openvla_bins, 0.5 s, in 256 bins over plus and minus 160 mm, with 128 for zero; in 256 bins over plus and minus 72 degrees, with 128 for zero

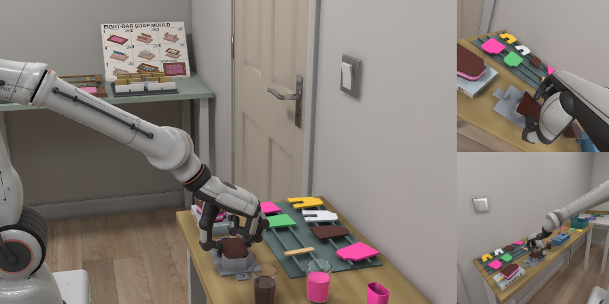R 13 218 1311, 3 95 30, 97 -10 22, 30, tips 23 32 157, 23 101 157, 9 64 89, -14 61 80, -31 59 73. Base. Camera 1538, 0 -95 -33

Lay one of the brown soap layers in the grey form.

128 140 132 129 128 128 28 128 128 128 128 128 128 128 128 128 128 128 128 128 128 128 128 128 128
